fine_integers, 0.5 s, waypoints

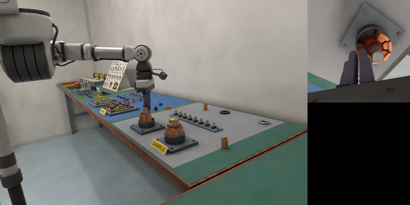R 635 147 85, -1 0 -100, -71 -71 0, 5. Base. Camera 240 -616 305, 47 85 -23, 86 -50 -8
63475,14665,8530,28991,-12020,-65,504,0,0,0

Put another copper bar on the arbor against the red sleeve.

63457,14712,7724,28991,-11999,-67,6,6,0,3
